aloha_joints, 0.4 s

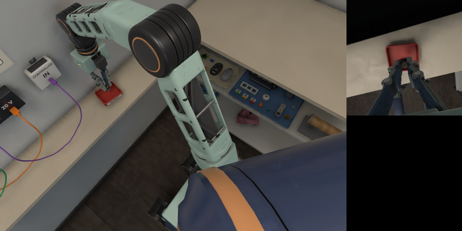R joints 11 28 7 90 -4 63 -3, 547 -55 75, -1 -1 -100, 0 -100 1, 13. Torso joints 230. Base. Camera 44 178 756, 28 -37 -89, -79 -61 0
[0.190, 0.481, 0.120, 1.579, -0.070, 1.091, -0.048, 0.10, 0.230, 0.000, 0.000, 0.000]

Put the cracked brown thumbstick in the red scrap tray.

[0.183, 0.486, 0.122, 1.572, -0.067, 1.089, -0.040, 0.00, 0.230, 0.000, 0.000, 0.000]
